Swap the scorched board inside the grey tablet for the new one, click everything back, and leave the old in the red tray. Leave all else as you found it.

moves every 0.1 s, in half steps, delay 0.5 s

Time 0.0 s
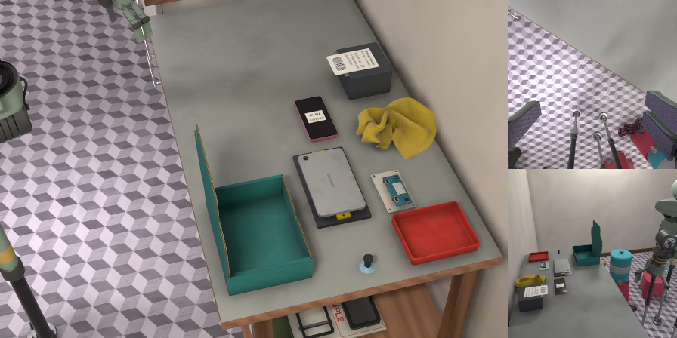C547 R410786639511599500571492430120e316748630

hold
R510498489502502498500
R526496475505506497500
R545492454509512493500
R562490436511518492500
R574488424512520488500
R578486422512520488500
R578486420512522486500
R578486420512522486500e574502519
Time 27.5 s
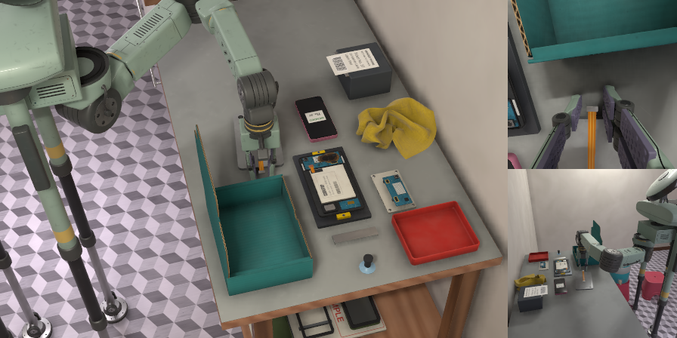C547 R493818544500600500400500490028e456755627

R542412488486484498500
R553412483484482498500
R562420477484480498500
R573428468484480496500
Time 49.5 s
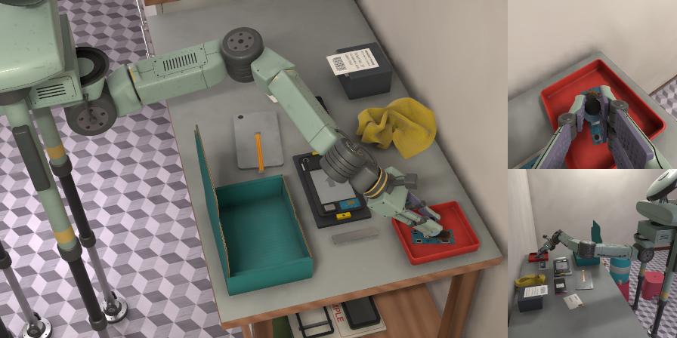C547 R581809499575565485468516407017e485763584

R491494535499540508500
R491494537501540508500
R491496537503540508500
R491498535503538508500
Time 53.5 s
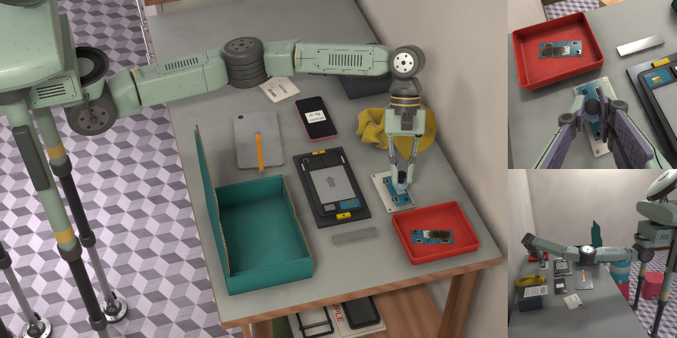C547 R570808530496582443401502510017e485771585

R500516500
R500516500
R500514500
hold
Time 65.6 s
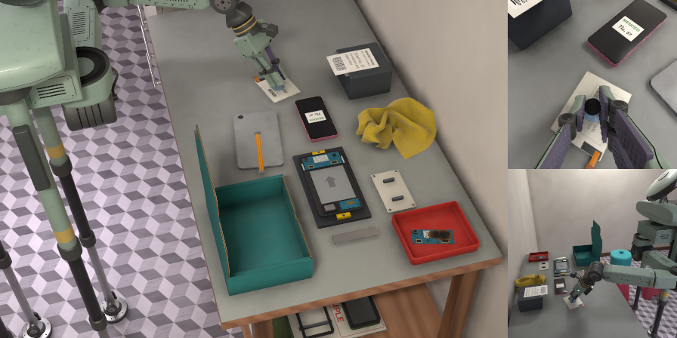C547 R503813622549583473449501414017e384764649

R511472467
R520464442500504500500
R528464421500508500500
R532470406500510500500
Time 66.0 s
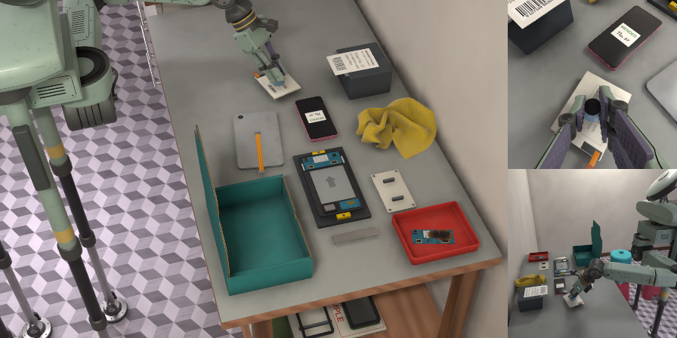C547 R503811622549583473449501414017e384763649

R533478400500510500500
R533486400498510500500
R534488402498510498500
R534492402500512498500
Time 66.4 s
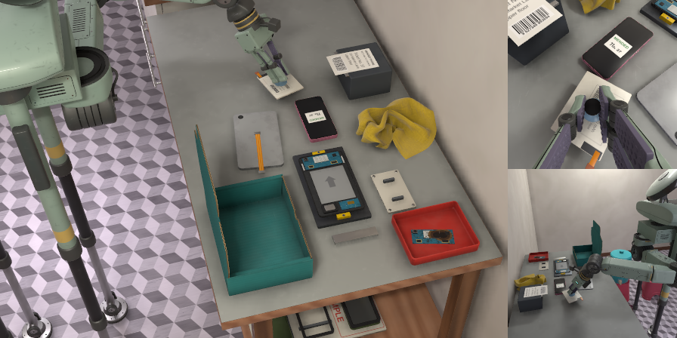C547 R507804611548583471447501415017e390758649

R533496400500512500500
R532498402500510500500
R535500400498510500500
R535502400498510500500
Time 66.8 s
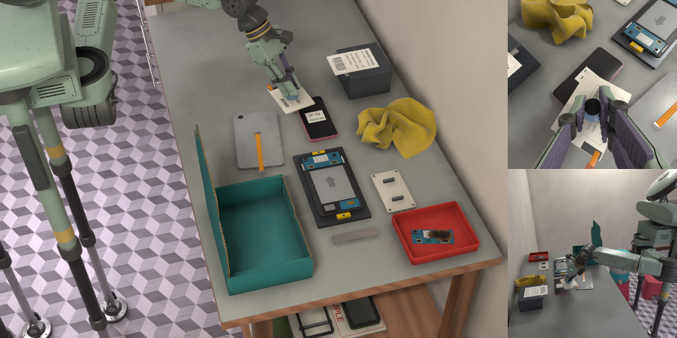C547 R513801593546583468442501419017e404752648

R532504402500510500500
R532508402500510498500
R533512400498510498500
R532518406498510500500
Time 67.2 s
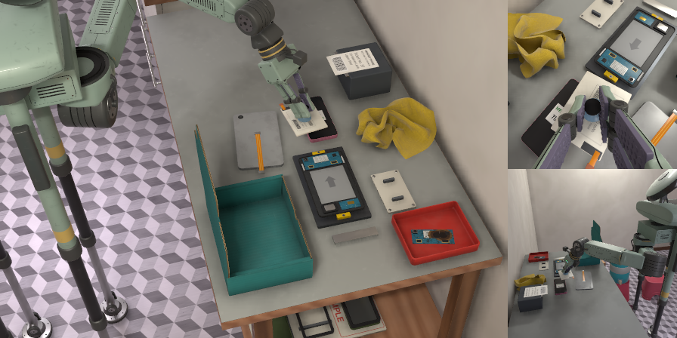C547 R520800572543583465436501423017e421748644

R528522415500508500500
R521524438
R514522460
R507514483
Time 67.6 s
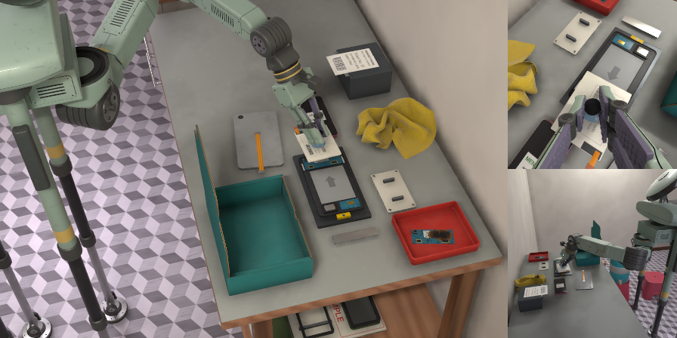C547 R528802549540583461430501429017e439746636

hold
R500500502
hold
hold
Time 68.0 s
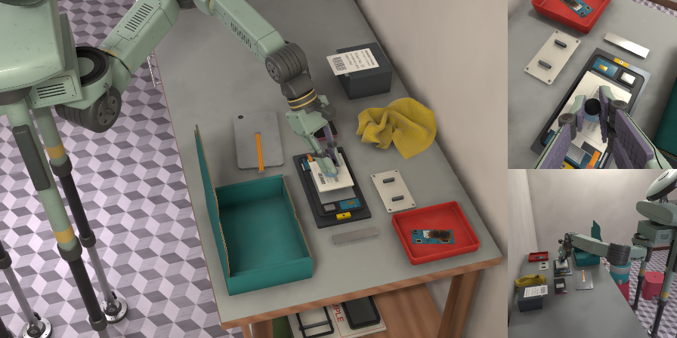C547 R533807535539583460427501432017e451746628

R498508500
R498514500
R498514500
R500508500
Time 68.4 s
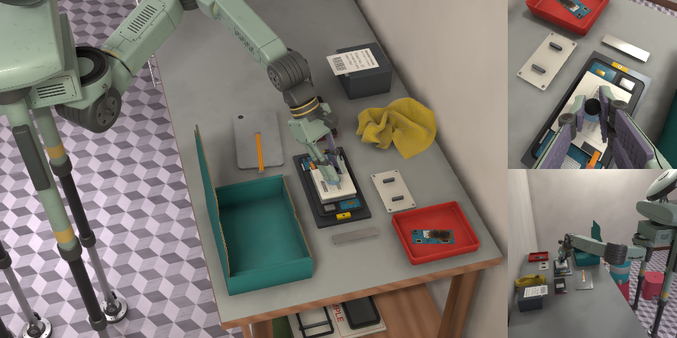C547 R533807534539583460427501432017e452746627

R500508500
R500510502498500498500
R498512502497500490500
R494514501497500479500e481516519
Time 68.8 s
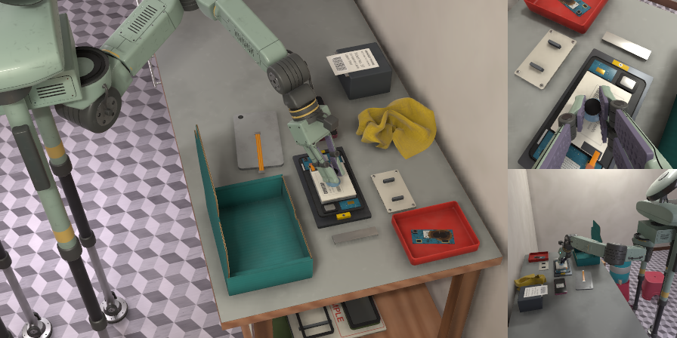C547 R533810534539583460427501432017e452747627

R492514503497500475500e480532525
R492514503498500473500e480536527
R492516503497500475500
R492518503499500476500
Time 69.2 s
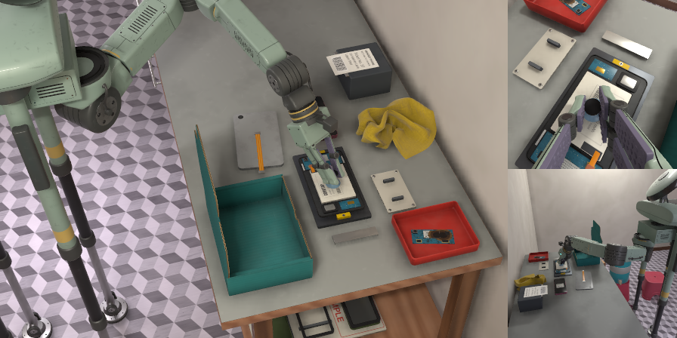C547 R533810534541581459427503432017e451747628

R496516501500500486500
hold
hold
R500510500
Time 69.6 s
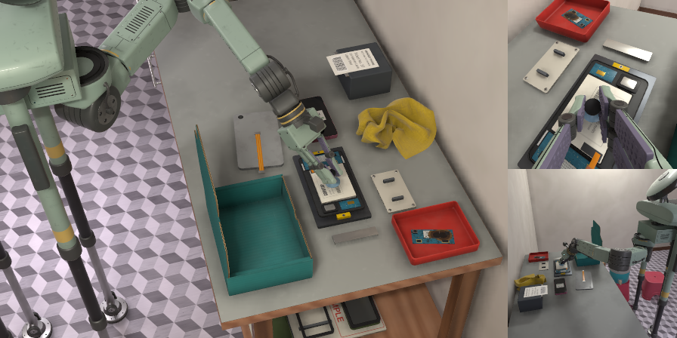C547 R531810534556571457429515431017e446752634

R500502500
R500490500
R501478496500500500500
R508470473500500502500e519478481
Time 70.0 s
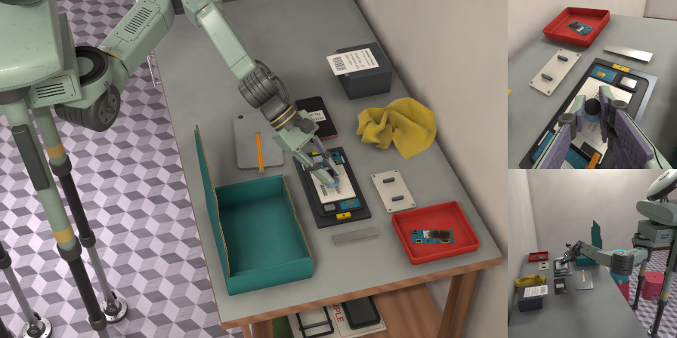C547 R531810534561567457430519431017e445754635

R518474446499500504500e544474460
R526484419501498508500
R530492405502496512500
R531500397502496514500
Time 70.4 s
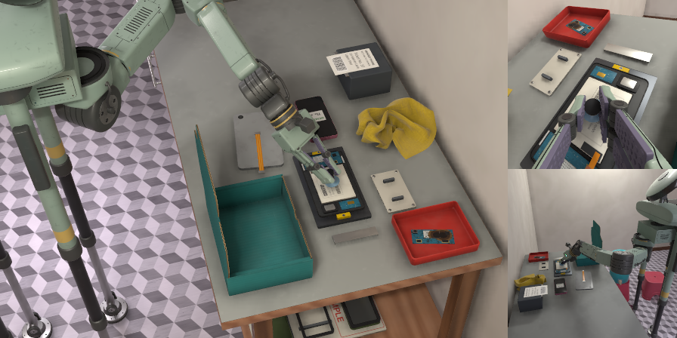C547 R531808534560567457430519431017e445753635

R531506395502496514500
R531510395500496514500
R531514399500496514500
R530522401500496514500
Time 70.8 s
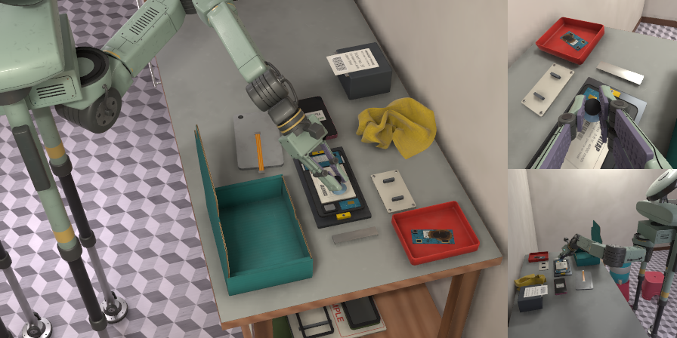C547 R536804516556572459430514430017e458748623

R530532407500498512500
R523534425501498508500
R517534450501498504500
R510526473
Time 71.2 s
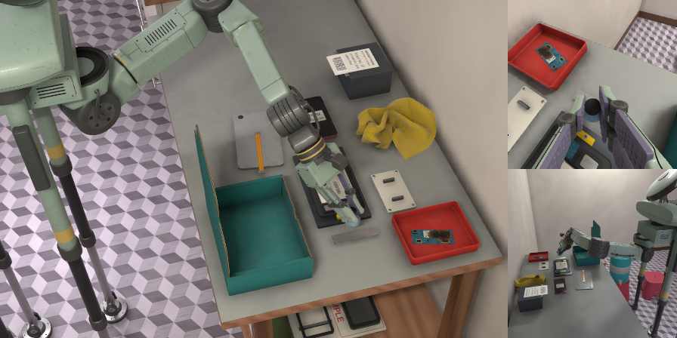C547 R542806498550577460430508429017e473749603

R506522487
R503512494
R500504498
hold
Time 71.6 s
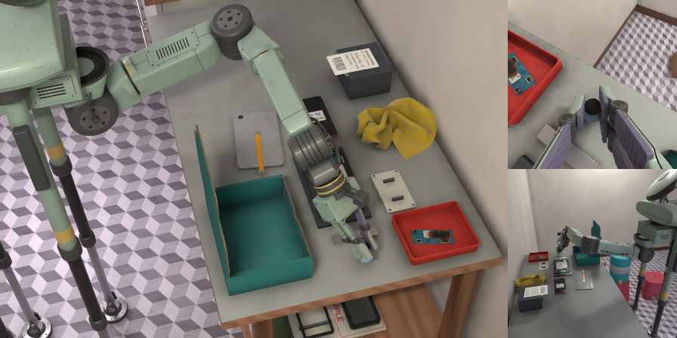C547 R547814481545581462431504427017e482754587

hold
R500500500500500502511
hold
R500500500
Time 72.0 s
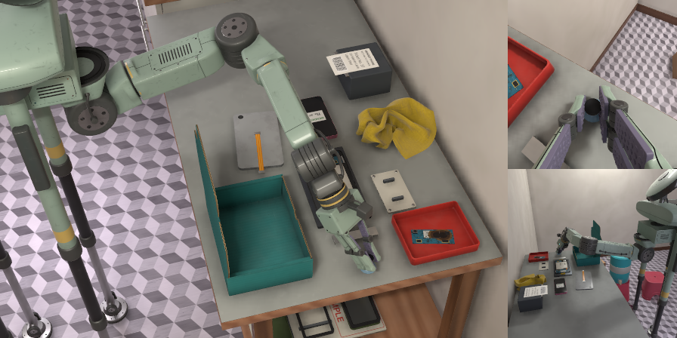C547 R548816479545581462431504427017e483756585

hold
hold
hold
R498496502
R495488505
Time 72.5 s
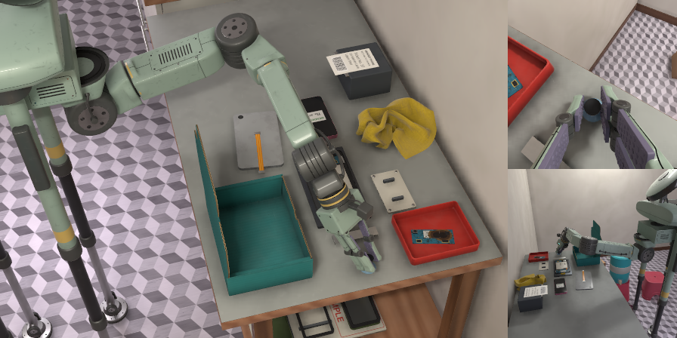C547 R548816479544581462431503427028e483756585

R493474509
R488460512
R484446516e483464518
R483434518502502500500
R480422525505508505500
R471416534509516509500e486484524
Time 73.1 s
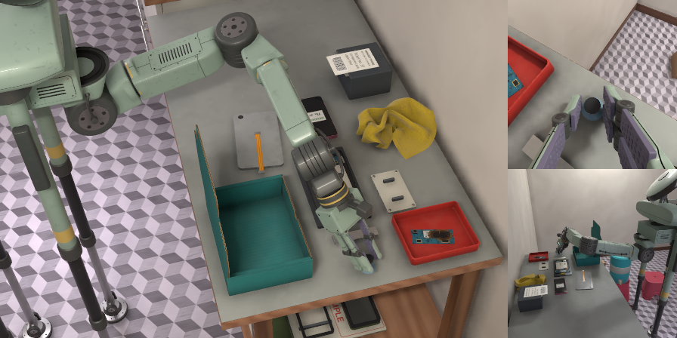C547 R547814480544581462431503427028e482754586

R461420549512520514500e487498533
R449430561514522514500e482494538
R441442570514522514500
R434456577516522512500
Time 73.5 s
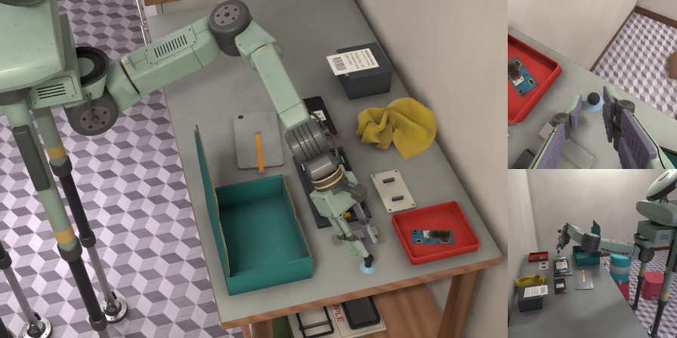C547 R544802484544582462430504428028e479747590

R432472581516522512500
R431484583516524512500
R429496587518524513500
R427506588518522513500
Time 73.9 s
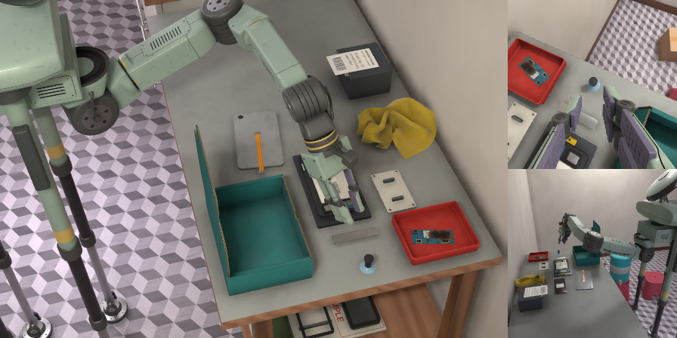C547 R535786494531588464421503439028e475745598

R429518587519522511500
R431532583519522511500
R434546579521524509500
R439558574521522509500
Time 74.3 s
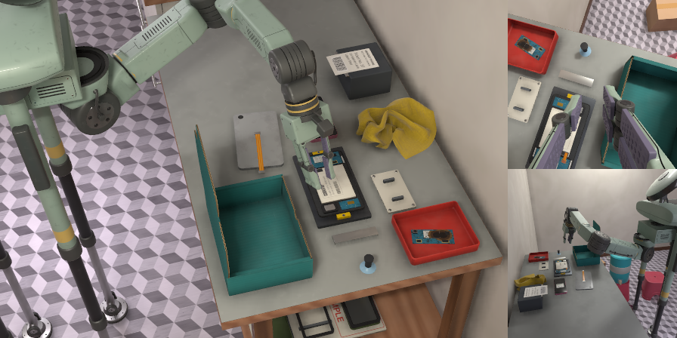C547 R520780511519593470412503453028e467743609

R448572565519522509500
R456586556519522507500
R465590544520522505500
R478582529518518505500
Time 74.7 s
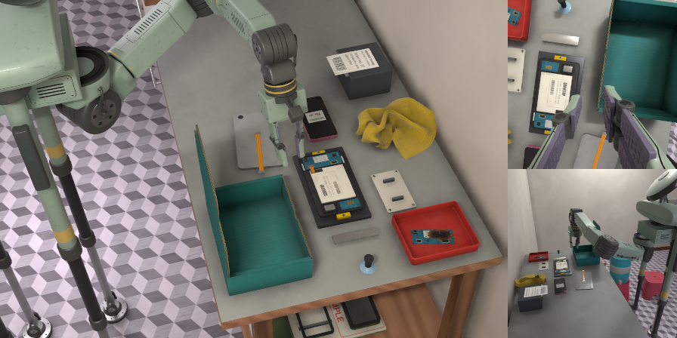C547 R506785529509598480405502468028e458744621

R488560516512512504500
R495528505506506501500
R498506500502502500500
hold
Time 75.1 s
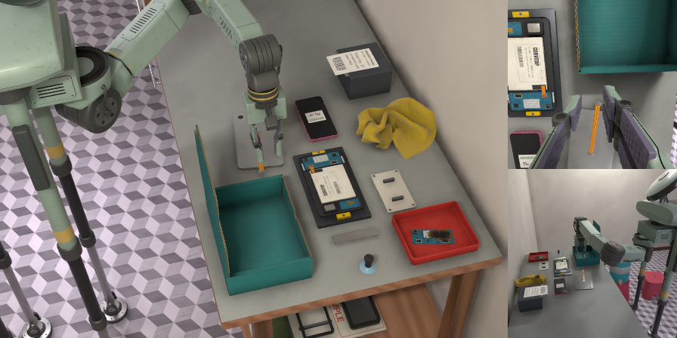C547 R495802543502600494401501485028e454750627

R500500500
R500508500500500500494
R500522500
R500532500
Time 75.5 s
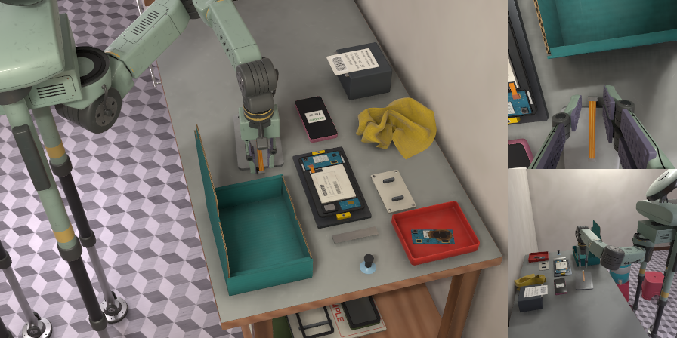C547 R493810545500600500400500491028e455752627

R500530500
R500524500
R500518500
R500510500
